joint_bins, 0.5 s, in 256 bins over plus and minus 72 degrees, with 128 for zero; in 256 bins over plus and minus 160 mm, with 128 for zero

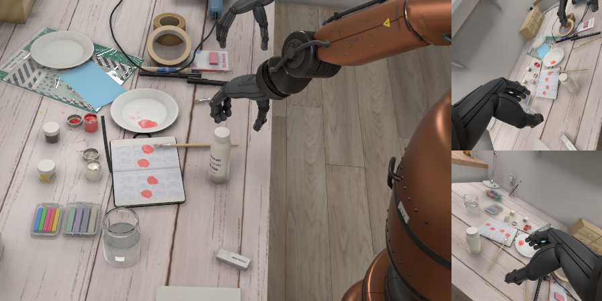R joints 41 33 28 110 13 8 -33, 519 -227 218, -3 42 -91, 100 3 -2, 71, tips 13 -1 105, 18 82 105, 3 83 105, -10 83 102. L joints -5 29 7 113 -61 12 36, 512 61 269, 0 0 -100, -90 43 0, 46, tips 13 -13 105, 18 -71 106, 3 -72 105, -10 -75 102. Torso joints 153. Camera 538 1021 1111, 0 -72 -69, -100 -6 6

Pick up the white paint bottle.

151 167 154 113 130 135 117 234 128 128 128 128 128 128 128 128 128 128 128 128 158 151 169 113 141 140 73 183 127 145 129 128 119 127 128 122 129 128 128 128 128
